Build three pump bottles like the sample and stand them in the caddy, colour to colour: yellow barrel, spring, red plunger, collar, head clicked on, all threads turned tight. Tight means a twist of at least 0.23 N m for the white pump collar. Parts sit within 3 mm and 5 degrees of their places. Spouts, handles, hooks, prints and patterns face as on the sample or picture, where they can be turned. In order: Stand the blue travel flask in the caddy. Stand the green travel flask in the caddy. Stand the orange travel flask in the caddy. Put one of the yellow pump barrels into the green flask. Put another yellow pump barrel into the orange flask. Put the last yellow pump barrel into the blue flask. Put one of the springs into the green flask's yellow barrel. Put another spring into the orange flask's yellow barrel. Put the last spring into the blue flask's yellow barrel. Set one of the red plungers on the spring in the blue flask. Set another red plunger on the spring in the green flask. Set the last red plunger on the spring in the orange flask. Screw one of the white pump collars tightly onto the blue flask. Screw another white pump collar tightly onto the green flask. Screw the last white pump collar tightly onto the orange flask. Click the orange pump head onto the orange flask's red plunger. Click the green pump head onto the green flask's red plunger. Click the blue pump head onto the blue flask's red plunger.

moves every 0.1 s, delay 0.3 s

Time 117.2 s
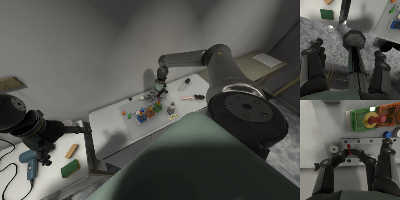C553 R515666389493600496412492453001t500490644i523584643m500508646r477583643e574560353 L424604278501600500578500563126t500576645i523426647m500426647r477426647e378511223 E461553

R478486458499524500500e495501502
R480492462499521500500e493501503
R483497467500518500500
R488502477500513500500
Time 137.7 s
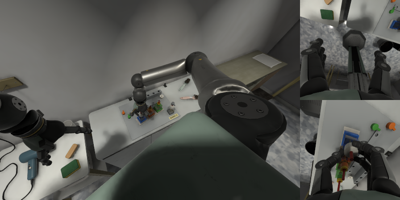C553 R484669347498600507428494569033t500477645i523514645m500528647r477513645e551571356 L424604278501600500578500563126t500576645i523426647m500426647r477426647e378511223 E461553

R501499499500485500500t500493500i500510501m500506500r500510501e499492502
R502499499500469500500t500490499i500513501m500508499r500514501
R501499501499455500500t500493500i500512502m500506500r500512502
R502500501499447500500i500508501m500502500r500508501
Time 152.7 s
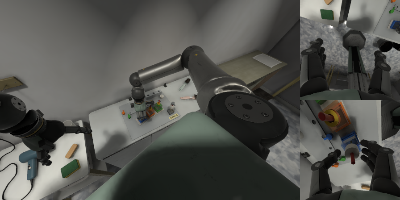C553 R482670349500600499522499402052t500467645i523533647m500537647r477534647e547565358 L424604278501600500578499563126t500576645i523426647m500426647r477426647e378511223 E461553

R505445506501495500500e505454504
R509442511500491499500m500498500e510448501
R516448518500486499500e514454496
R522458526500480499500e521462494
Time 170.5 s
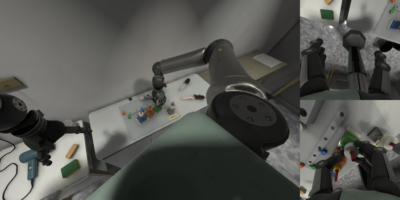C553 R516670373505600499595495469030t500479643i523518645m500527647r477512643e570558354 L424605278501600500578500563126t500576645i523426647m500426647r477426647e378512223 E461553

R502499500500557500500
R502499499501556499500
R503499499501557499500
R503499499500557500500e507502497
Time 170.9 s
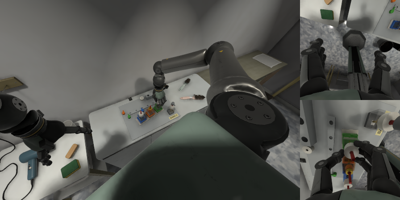C553 R516670373503600496545495411030t500479643i523518645m500527647r477512643e572560354 L424604278501600500578500563126t500576645i523426647m500426647r477426647e378511223 E461553

R502499498500557500500
R502499498500557499500
R502499497501557499500
R501499497501557500500
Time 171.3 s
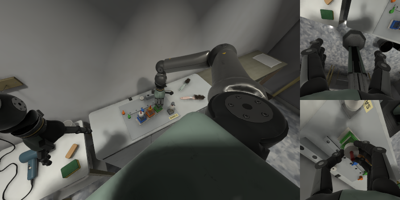C553 R517670374499600494472495404030t500479643i523518645m500527647r477512643e576561352 L424604278501600500578500563126t500576645i523426647m500426647r477426647e378511223 E461553

R501499496500558500500
R501499496500556499500e504501498
R500499496500557499500e502500499
R500499496501558499500
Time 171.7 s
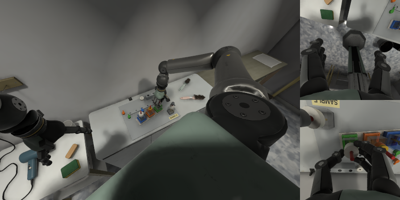C553 R518670373496600497409495458030t500479644i523518645m500527647r477512643e581563350 L424605278501600500578500563126t500576645i523426647m500426647r477426647e378512223 E461553

R499500496500556499500
R499499496500557500500t500512496i500494498m500485496
R499499496500557500500t500504499i500498499m500495499
R498499497500555499500t500499500i500501500m500501500
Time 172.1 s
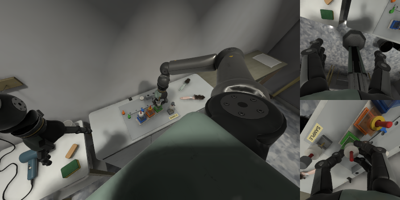C553 R517670372495600501409495541030t500479644i523518645m500527647r477512643e582564349 L424605278501600500578500563126t500576645i523426647m500426647r477426647e378512223 E461553

R497499498500548499500r500501500e492502504
R498499498500539500500i500501500m500501500r500502500
R499499499501523500500t500499500i500501500
R500499499500506500500t500497500i500504500m500502500r500504500
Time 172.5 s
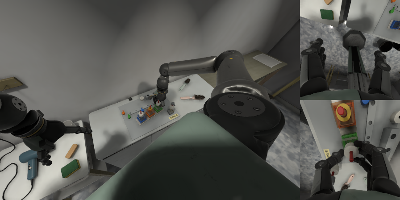C553 R517670371497600504468495595033t500478644i523519645m500528647r477512643e581566349 L424604278501600500578500563126t500576645i523426647m500426647r477426647e377512223 E461553

R500499499500485500500t500492500i500509500m500506499r500511501
R501499499500469500500t500489500i500510500m500507499r500515502
R502499499500455500500t500493501i500508501m500504500r500513503
R502499500500446500500m500500499r500509502
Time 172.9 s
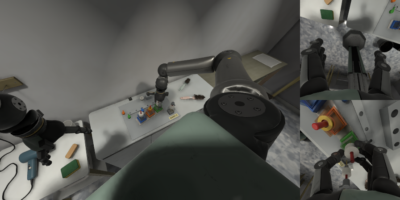C553 R517670371498600505492495600036t500476644i523521646m500530647r477515643e581566349 L424604278501600500578500563126t500576645i523426647m500426647r477426647e378511223 E461553

R502499500500443501500m500497500r500505501e500494501
R501498500500442501500
R501498501500443500500i500501500m500497500
R500499501500442500500
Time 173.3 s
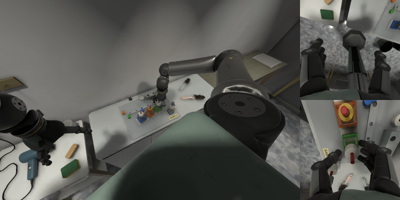C553 R517670372496600503430495571049t500468645i523530646m500534646r477529646e582564349 L424604278501600500578500563126t500576645i523426647m500426647r477426647e378511223 E461553

R500499501500441500500
R500499501500441500500
R499499501500442500500e489495506
R498499500500443501500
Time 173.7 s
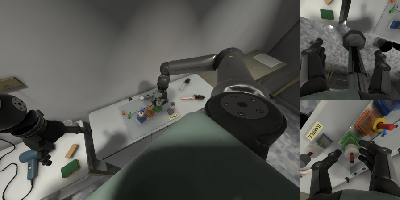C553 R517670372495600498400495493046t500468645i523531646m500531646r477530646e581563350 L424604278501600500578500563126t500576645i523426647m500426647r477426647e378511223 E461553

R498498501500443501500
R499499500500443500500t500502500i500499500m500499500r500499500
R497499499500443500500t500505500i500495500m500495500r500495500
R498499499500443500500t500509500i500492500m500492500r500492500e486496506
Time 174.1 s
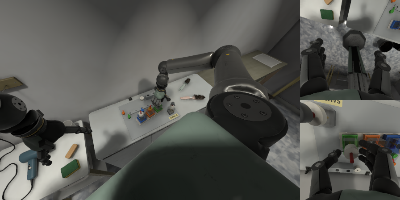C553 R517670373498600495441495419046t500468645i523531646m500531646r477530646e577561351 L424604278501600500578500563126t500576645i523426647m500426647r477426647e378511223 E461553

R498499499500450500500t500510500i500489500m500489500r500490500
R498498499500460500500t500503499i500499500m500499500r500501500
R500499498500477500500t500507497i500499499m500498499r500500499
Rt500514494i500497498m500494497r500497498
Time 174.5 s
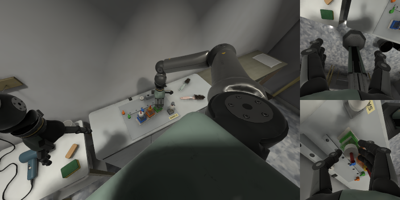C553 R516671374502600495520495402036t500473645i523526646m500527646r477525646e573560353 L424605278501600500578500563126t500576645i523426647m500426647r477426647e378512223 E461553

Rt500517493i500493498m500490497r500492498
Rt500514495i500494498m500489497
Rt500514496i500493499m500483496r500492499
Ri500494499m500480495
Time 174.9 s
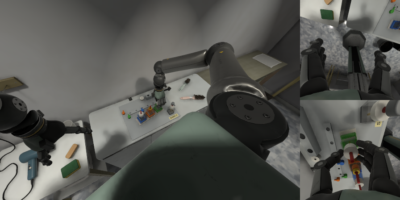C553 R516671373503600496547495412031t500478643i523522645m500527646r477523645e572560354 L424605278501600500578500563126t500576645i523426647m500426647r477426647e378512223 E461553

R499499498500502500500t500512496i500495499
R500499499501513500500t500515494i500494498m500478494r500497499
R501499499501526500500t500517493
R502499499500537500500t500518493i500494498m500477494r500497499
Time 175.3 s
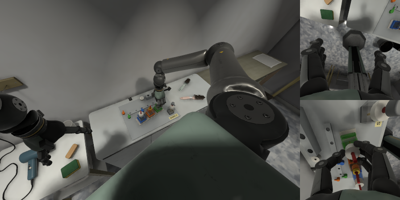C553 R516671373503600496546495411030t500481643i523517645m500528647r477514644e572560354 L424605278501600500578500563126t500576645i523426647m500426647r477426647e378512223 E461553

R503500498500545500500e505502498
R503501498500548499500t500519492i500493498m500476493r500496499
R502501498500548499500r500497499
R503502498500548500500t500522490i500491497m500474491r500496498
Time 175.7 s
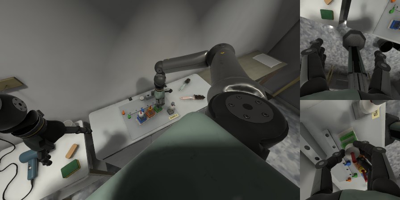C553 R517671374501600495505495400030t500481643i523516644m500528647r477513643e575561353 L424605278501600500578500563126t500576645i523426647m500426647r477426647e378512223 E461553

R503502497501548500500t500525488i500490496m500472490r500495498
R502503496500542499500t500526487i500489496m500471490
R502504496500534499500t500527487r500496499e502500499
R502504497500526500500r500498500
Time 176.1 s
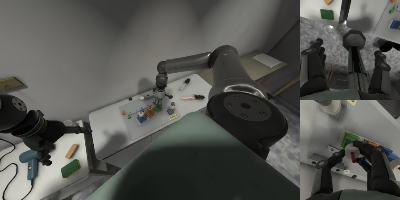C553 R518671374497600495437495422029t500481643i523515644m500528647r477511643e579563351 L424605278501600500578499563126t500576645i523426647m500426647r477426647e378512223 E461553

R502504496500520500500
R501504496500517499500
R501504496500516499500
R501504496500515499500
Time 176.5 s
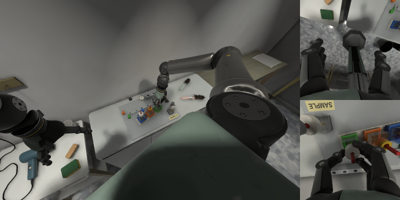C553 R518671374495600497408494462029t500482643i523515644m500528647r477508642e580563350 L424605278501600500578499563126t500576645i523426647m500426647r477426647e378512223 E461553

R501504496500515499500m500470490
R501504496500516499500
R501504496500516499500
R501504496500516499500
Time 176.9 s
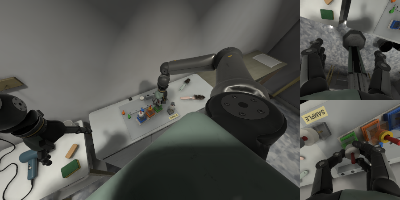C553 R518672373494600498401494486029t500482643i523515644m500528647r477509643e581563350 L424605278501600500578500563126t500576645i523426647m500426647r477426647e377512223 E461553

R501504496500516499500
R501504496500516499500
R501504496500515499500
R500499499500497500500
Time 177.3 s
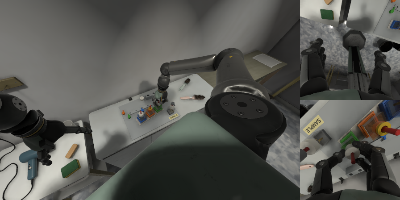C553 R518672373494600500400494507029t500482643i523514644m500528647r477509643e582564349 L424605278501600500578500563126t500576645i523426647m500426647r477426647e377512223 E461553

hold
hold
Rt500525488m500469489
hold
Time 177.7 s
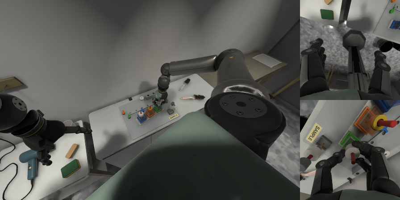C553 R518671373494600500401494514029t500482643i523514644m500528647r477508643e582564349 L424605278501600500578500563126t500576645i523426647m500426647r477426647e378512223 E461553

Rt500523490i500491497m500470490r500501500
R500502499500502500500t500524489m500470489r500499500
R501505498500504500500t500525488i500490496m500469488
R501506498500506499500m500469489
R501506498500508499500
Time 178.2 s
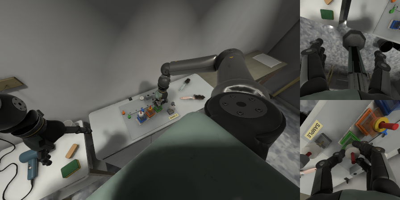C553 R518672373494600500401494515029t500482643i523514644m500528647r477509643e583564349 L424604278501600500578500563126t500576645i523426647m500426647r477426647e378512223 E461553

R501506498500506499500
hold
hold
R502505498500497499500t500520492i500494498m500477493
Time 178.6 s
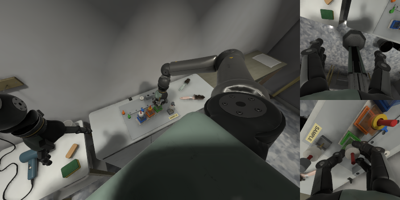C553 R518672373494600501403494523029t500482643i523513644m500528647r477509643e583564349 L423605278501600500578499563126t500576645i523426647m500426647r477426647e377512224 E461553

R501504498500494499500t500507498i500498500m500491499r500499500
R501501499500495499500t500499500i500501500m500500501r500501500
R500499499i500499500m500499500r500501500
R499498498i500500499m500500499
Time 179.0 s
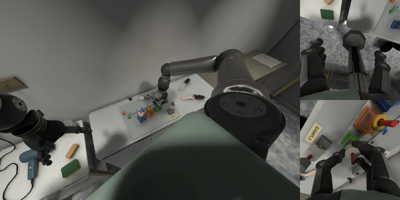C553 R518672373494600501402494517030t500481643i523514644m500529647r477508643e583564349 L423605278501600500578499563126t500576645i523426647m500426647r477426647e377512224 E461553

Rt500500499m500500499r500502500
Rt500498500i500502500m500502500r500504501
R500499499t500493500i500509501m500505500r500512502
Rt500487501i500516502m500509500r500522503
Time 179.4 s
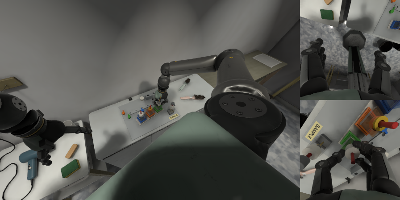C553 R518671373494600500402494517033t500479643i523515644m500531647r477509643e582564348 L424604278501600500578500563126t500576645i523426647m500426647r477426647e378511223 E461553

Rt500489501i500519502m500509499r500527502
Ri500516502m500505500r500524502
Ri500505501m500499500r500508501
R500499498t500498501i500499501r500498501
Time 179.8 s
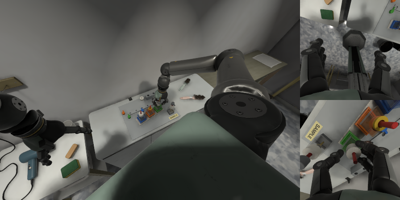C553 R518671373494600500402494517052t500469644i523531646m500539647r477530646e582564349 L424604278501600500578500563126t500576645i523426647m500426647r477426647e378511223 E461553

Ri500496500m500496500
Rm500496500
R500498499m500496500
R500492499m500496500
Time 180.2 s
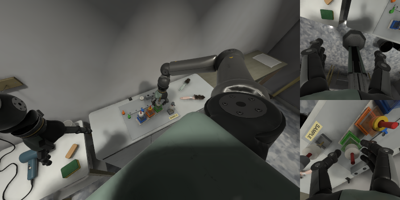C553 R518671373494600500402494517053t500467645i523533647m500537647r477533647e582564349 L424604278501600500578500563126t500576645i523426647m500426647r477426647e378512223 E461553

R499483499m500496500
R497469501500498500500
R493459505500494500500
R484461511500487499500
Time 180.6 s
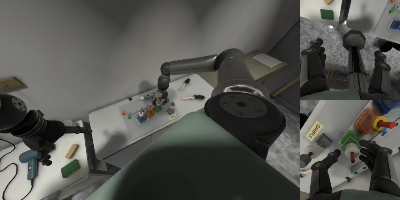C553 R518668372494600500402494517049t500467645i523532646m500533647r477532647e583563348 L424604278501600500578500563126t500576645i523426647m500426647r477426647e378512223 E461553

R475471517500481499500
R469487522500476498500e460497518
R466501525500473498500e453500518
R466512525501473498500e451504515
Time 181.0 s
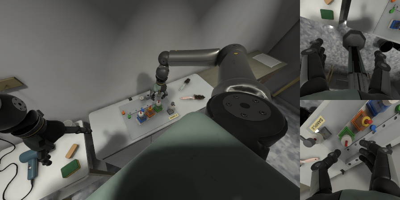C553 R511653378495600500400495499047t500467645i523532646m500532647r477532647e579559351 L423604278501600500578500563126t500576645i523426647m500426647r477426647e377512223 E461553

R468519523501473499500
R469524522501475499500
R470529521501475499500
R472534520502476500500
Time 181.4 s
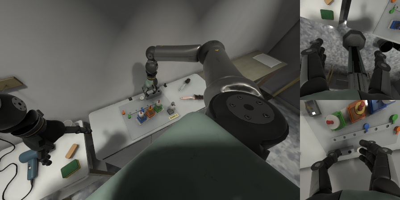C553 R497657388498600498408497460047t500467645i523532646m500532647r477532647e560560357 L424604278501600500578500563126t500576645i523426647m500426647r477426647e378511223 E461553

R474537519502479500500
R479536515502483500500
R485533510502487500500
R493526505502493500500
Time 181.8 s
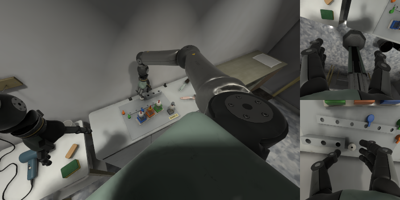C553 R485672398500600499428499431047t500467645i523532646m500532647r477532647e537567357 L424604278501600500578500563126t500576645i523426647m500426647r477426647e378511223 E461553

R498518501501497500500
R500510500
R500504499
hold
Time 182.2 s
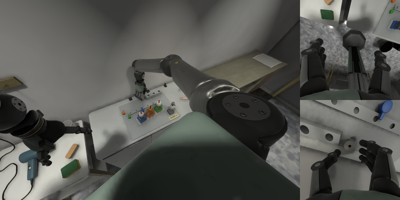C553 R481684401500600500437500422047t500467645i523532646m500532647r477532647e525575353 L424604278501600500578500563126t500576645i523426647m500426647r477426647e378511223 E461553

hold
hold
hold
hold
hold
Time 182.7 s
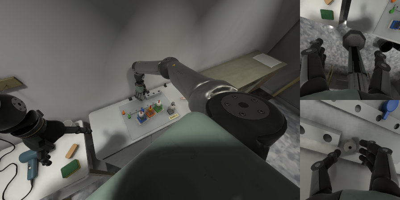C553 R480685402500600500437500422047t500467645i523532646m500532647r477532647e523576353 L424604278501600500578499563126t500576645i523426647m500426647r477426647e378511223 E461553

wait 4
R502505498
R503511498
R503513497
R501510498t500502500i500498500m500498500r500498500
R501507498t500506500i500495500m500494500r500495500
R501503498t500509500i500492500m500491500r500491500
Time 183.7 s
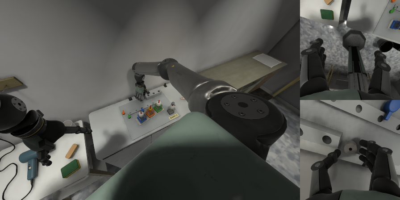C553 R481689401500600500438500422047t500467645i523532646m500532647r477532647e522579352 L424604278501600500578500563126t500576645i523426647m500426647r477426647e378511223 E461553

R501500498t500511500i500489500m500489500r500489500
Rt500503499i500499500m500498500r500498500
R501499498t500510497i500496499m500495498r500496499
Rt500517494i500494498m500491497r500494498
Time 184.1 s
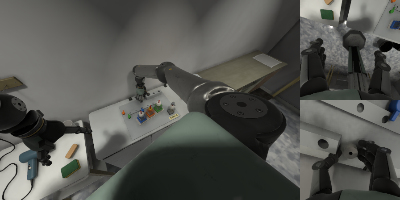C553 R481692402500600500437500422036t500472645i523527646m500526647r477526647e520580350 L424604278501600500578499563126t500576645i523426647m500426647r477426647e378511223 E461553

Rt500520492i500491497m500488496r500491497
Rt500517494m500486496
Rt500516494i500493498m500481495r500494498
Rm500478494r500495499
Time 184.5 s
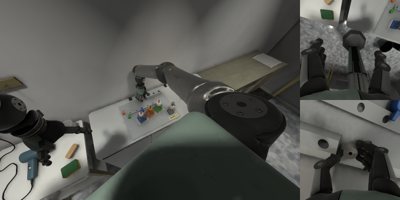C553 R481692402500600500437500422030t500479643i523519645m500527647r477518645e520580350 L424604278501600500578500563126t500576645i523426647m500426647r477426647e378511223 E461553

Rt500515495m500477494
Ri500497500
hold
hold
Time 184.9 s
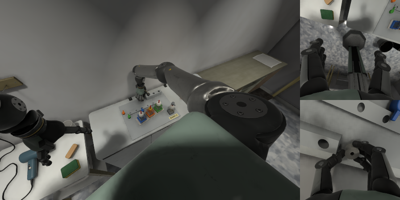C553 R481692402500600500438500422030t500480643i523514644m500527647r477514644e520580350 L424604278501600500578499563126t500576645i523426647m500426647r477426647e378511223 E461553

R501492498
R501483497500499500500
R503470495500495500500
R505461492500489500500
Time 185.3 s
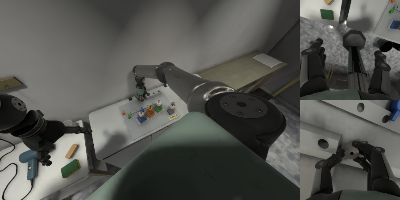C553 R481690402500600500438500422030t500480644i523514644m500527647r477513644e521580351 L424604278501600500578499563126t500576645i523426647m500426647r477426647e378511223 E461553

R506458487500480500500e527468512
R508461483499472500500e525468509
R509467480499467500500
R509472479499464500500
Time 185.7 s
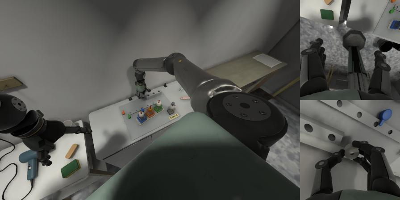C553 R483674398500600501457501410030t500480644i523514644m500527647r477513644e533568357 L424604278501600500578500563126t500576645i523426647m500426647r477426647e378511223 E461553

R509477478499463500500
R510480478500461500500
R511483478500461500500
R511485477499462500500
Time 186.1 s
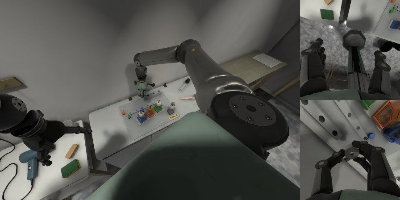C553 R486664390500600500502500400030t500480644i523514644m500527647r477513644e544558359 L424604278501600500578499563126t500576645i523426647m500426647r477426647e378511223 E461553

R510487477499462500500e512485499
R509488477500460500500
R509490478500461500500
R510491477499460500500
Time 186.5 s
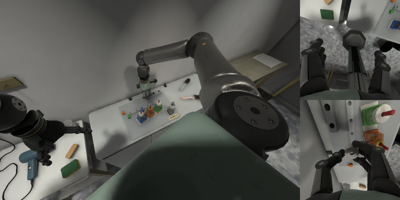C553 R491657380500600500563500423030t500480644i523514644m500527647r477513644e552551359 L424604278501600500578500563126t500576645i523426647m500426647r477426647e378511223 E461553

R511492477499459500500
R511493477500460500500t500515495i500497499m500477493
R511494477500460500500
R510496477499461500500e506494498
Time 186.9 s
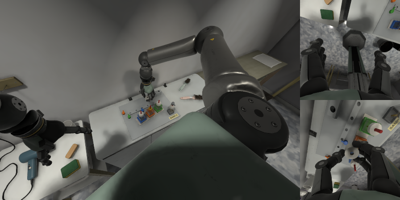C553 R495654372500600500594500465030t500480644i523514644m500527647r477513644e559547358 L424604278501600500578500563126t500576645i523426647m500426647r477426647e378511223 E461553

R509497477499461500500e505494498
R509498478499461500500e507496499
R509500480500465500500e508504498
R507502483500472500500e507507499
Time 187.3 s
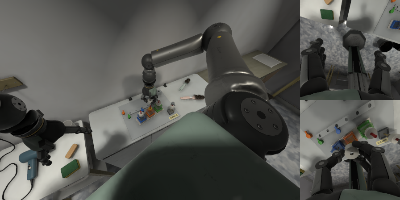C553 R499652362500600500597500524030t500479644i523514644m500527647r477513644e563544357 L424604278501600500578500563126t500576645i523426647m500426647r477426647e378511223 E461553

R506505488500480500500t500514495m500478493r500499500
R502503493500488501500
R502505496
R500502499500499500500
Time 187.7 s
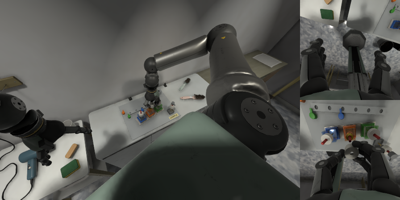C553 R502654355500600500577500564030t500479644i523514644m500527647r477513644e567547356 L424605278501600500578500563126t500576645i523426647m500426647r477426647e378511223 E461553

R500501499
hold
hold
Rt500513496
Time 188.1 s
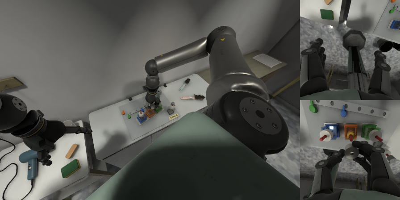C553 R503655355500600500575500566030t500479644i523514644m500527647r477514644e567547356 L424605278501600500578500563126t500576645i523426647m500426647r477426647e378512223 E461553

hold
hold
Rt500515496i500497499m500477493r500498500
hold
Rt500514496m500478493r500499500
